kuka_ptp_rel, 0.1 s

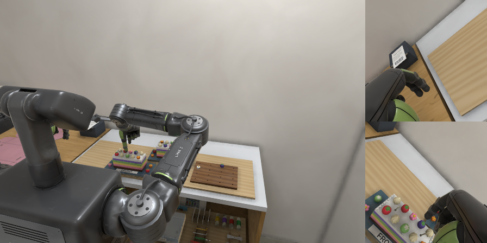R joints 105 14 -89 100 69 -81 76, 481 56 1020, 0 1 -100, 98 22 0, 34, tips 15 13 124, 15 80 125, 7 44 74, -10 40 66, -21 39 60. L joints 67 84 -48 115 78 -76 30, 444 392 1012, 0 0 -100, -100 1 0, 69, tips 15 -5 124, 23 -89 125, 6 -88 125, -10 -40 66, -22 -39 60. Torso joints 363. Base. Camera -303 -392 1536, 88 22 -42, 24 -97 1

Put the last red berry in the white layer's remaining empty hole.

R: PTP_REL {A1 0.66, A2 3.82, A3 -0.15, A4 3.41, A5 0.65, A6 -0.77, A7 1.13}
R: GRIP(33.8)
L: PTP_REL {A1 -0.01, A2 0.05, A3 0.00, A4 -0.03, A5 0.05, A6 0.05, A7 -0.06}
L: GRIP(68.9)
